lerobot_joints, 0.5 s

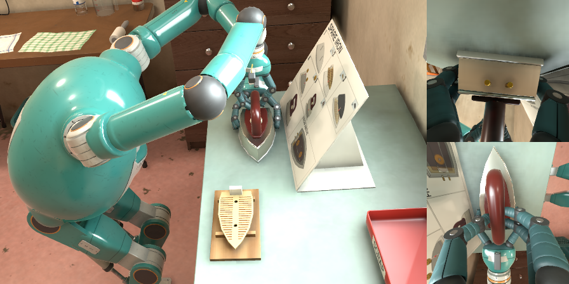R joints 143 48 -81 90 -65 96 75, 486 -17 114, 0 0 -100, -100 1 0, 19, tips 0 -19 145, 12 16 146, -12 17 146. L joints 130 74 -99 111 -35 36 36, 487 19 18, -4 -77 -63, 100 0 -6, 100, tips 0 59 146, 12 -62 146, -12 -54 147. Torso joints 320. Base. Camera 491 -1167 830, -9 80 -59, 99 4 -9
{"right_j1.pos": 143.4, "right_j2.pos": 47.7, "right_j3.pos": -80.7, "right_j4.pos": 89.6, "right_j5.pos": -64.5, "right_j6.pos": 96.1, "right_j7.pos": 75.1, "right_grip.pos": 15, "right_thumb_x.pos": 0.0, "right_thumb_y.pos": -19.3, "right_thumb_z.pos": 144.7, "right_index_x.pos": 11.5, "right_index_y.pos": 16.5, "right_index_z.pos": 146.3, "right_middle_x.pos": -11.5, "right_middle_y.pos": 16.6, "right_middle_z.pos": 146.3, "left_j1.pos": 130.0, "left_j2.pos": 74.1, "left_j3.pos": -99.4, "left_j4.pos": 111.3, "left_j5.pos": -35.3, "left_j6.pos": 35.8, "left_j7.pos": 35.7, "left_grip.pos": 79, "left_thumb_x.pos": 0.0, "left_thumb_y.pos": 58.9, "left_thumb_z.pos": 146.1, "left_index_x.pos": 11.5, "left_index_y.pos": -61.7, "left_index_z.pos": 145.8, "left_middle_x.pos": -11.5, "left_middle_y.pos": -54.0, "left_middle_z.pos": 146.8, "t1.pos": 320.5, "forward.pos": 0.0, "left.pos": 0.0, "turn_left.pos": 0.0}

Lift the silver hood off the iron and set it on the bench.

{"right_j1.pos": 143.6, "right_j2.pos": 47.5, "right_j3.pos": -80.6, "right_j4.pos": 88.8, "right_j5.pos": -64.5, "right_j6.pos": 96.5, "right_j7.pos": 74.6, "right_grip.pos": 3, "right_thumb_x.pos": 0.0, "right_thumb_y.pos": 11.3, "right_thumb_z.pos": 128.5, "right_index_x.pos": 11.5, "right_index_y.pos": -8.4, "right_index_z.pos": 134.9, "right_middle_x.pos": -11.5, "right_middle_y.pos": -8.3, "right_middle_z.pos": 134.9, "left_j1.pos": 129.3, "left_j2.pos": 73.5, "left_j3.pos": -99.9, "left_j4.pos": 111.1, "left_j5.pos": -35.7, "left_j6.pos": 35.5, "left_j7.pos": 35.4, "left_grip.pos": 65, "left_thumb_x.pos": 0.0, "left_thumb_y.pos": 24.0, "left_thumb_z.pos": 144.3, "left_index_x.pos": 11.5, "left_index_y.pos": -29.8, "left_index_z.pos": 146.8, "left_middle_x.pos": -11.5, "left_middle_y.pos": -26.2, "left_middle_z.pos": 145.1, "t1.pos": 320.2, "forward.pos": 0.0, "left.pos": 0.0, "turn_left.pos": 0.0}
